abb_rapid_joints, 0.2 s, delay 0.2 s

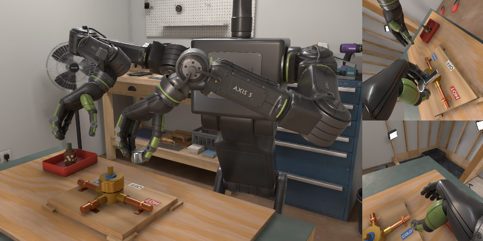R joints 127 70 -127 134 52 -81 141, 459 -308 158, 45 28 -85, 46 -89 -5, 66, tips 15 6 124, 21 88 126, 4 87 125, -13 88 122, -27 90 109. L joints 73 10 -61 88 75 -73 -36, 493 -103 145, 33 -6 -94, 16 99 0, 25, tips 15 -28 124, 20 -69 125, 4 -67 126, -12 -63 122, -28 -65 109. Torso joints 423. Base. Camera 1094 258 405, -89 -39 -26, -40 92 -1
T_ROB_R: MoveAbsJ [127.0,69.9,-126.5,134.1,52.1,-80.7,141.3], vmax, fine, tool0;
T_ROB_R: g_MoveTo 66.5;
T_ROB_R: Set_thumb [15.0,6.0,124.1];
T_ROB_R: Set_index [21.5,87.6,125.5];
T_ROB_R: Set_middle [4.0,87.2,125.1];
T_ROB_R: Set_ring [-12.6,87.6,121.7];
T_ROB_R: Set_little [-27.3,89.8,108.9];
T_ROB_L: MoveAbsJ [73.4,9.9,-60.8,87.7,75.2,-73.2,-36.3], vmax, fine, tool0;
T_ROB_L: g_MoveTo 24.9;
T_ROB_L: Set_thumb [15.0,-28.1,124.4];
T_ROB_L: Set_index [20.3,-68.7,125.0];
T_ROB_L: Set_middle [4.0,-67.2,125.6];
T_ROB_L: Set_ring [-12.4,-63.0,121.8];
T_ROB_L: Set_little [-27.9,-64.8,109.5];
Set_torso [423.0];
Set_base [0.0,0.0,0.0];

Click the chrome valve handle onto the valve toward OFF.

T_ROB_R: MoveAbsJ [128.7,94.1,-126.6,137.3,43.3,-65.8,119.1], vmax, fine, tool0;
T_ROB_R: g_MoveTo 66.9;
T_ROB_R: Set_thumb [14.9,5.3,123.5];
T_ROB_R: Set_middle [3.8,87.7,125.7];
T_ROB_R: Set_ring [-12.6,88.4,121.6];
T_ROB_R: Set_little [-26.9,90.1,108.6];
T_ROB_L: MoveAbsJ [75.0,0.1,-61.8,74.0,75.7,-70.8,-44.1], vmax, fine, tool0;
T_ROB_L: g_MoveTo 9.7;
T_ROB_L: Set_thumb [16.6,-45.1,119.8];
T_ROB_L: Set_index [20.3,-55.7,122.0];
T_ROB_L: Set_middle [4.6,-63.0,124.3];
T_ROB_L: Set_ring [-12.4,-63.1,121.8];
T_ROB_L: Set_little [-27.8,-64.7,109.5];
